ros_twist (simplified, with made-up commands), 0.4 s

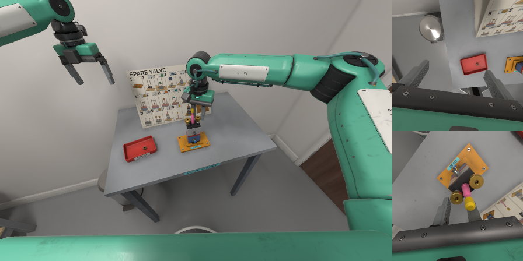R 577 -16 164, 0 0 -100, 31 95 0, 29. L 625 378 302, 0 0 -100, 0 -100 0, 110. Camera 136 0 531, 69 -1 -72, -1 -100 0

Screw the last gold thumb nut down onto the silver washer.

right_twist: {linear: {x: -0.005, y: -0.007, z: -0.001}, angular: {x: -0.01, y: 0.00, z: -1.45}}
right_gripper: {position: 0.017}
left_twist: {linear: {x: 0.000, y: 0.000, z: 0.000}, angular: {x: 0.00, y: 0.00, z: 0.00}}
left_gripper: {position: 0.110}
